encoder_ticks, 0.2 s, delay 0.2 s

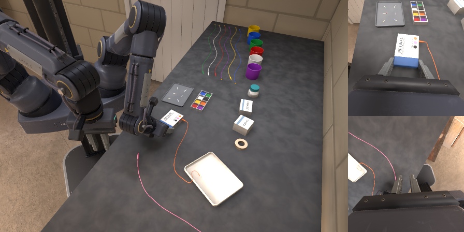R joints -40 48 -11 66 -10 77 56, 506 47 203, 0 0 -100, -36 -93 0, 20. L joints -1 48 3 109 -57 77 -9, 356 295 21, -36 61 -70, 86 50 0, 65. Torso joints 499. Camera 962 64 728, -64 29 -71, 41 91 0
1593,2595,1926,2803,1940,2923,2688,20,2034,2599,2082,3285,1401,2920,1950,65,499

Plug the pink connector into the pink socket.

1593,2595,1926,2803,1940,2923,2688,20,2033,2594,2083,3285,1406,2923,1948,55,499
